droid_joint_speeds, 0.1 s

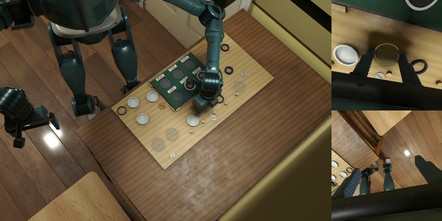R joints 105 40 -87 84 -79 104 -135, 509 -219 1095, 0 0 -100, 0 -100 0, 110. L joints 41 56 -44 90 65 -92 -132, 465 379 824, 0 0 -100, -43 90 0, 51. Torso joints 384. Base. Camera 981 52 2141, -38 12 -92, 27 96 1

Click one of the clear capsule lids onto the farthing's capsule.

[0.00, 0.00, 0.00, 0.00, 0.00, 0.00, 0.00, 0.00, 0.05, 0.05, 0.04, 0.09, 0.06, -0.11, 0.04, 0.66, 0.000, 0.000, 0.000, 0.00]
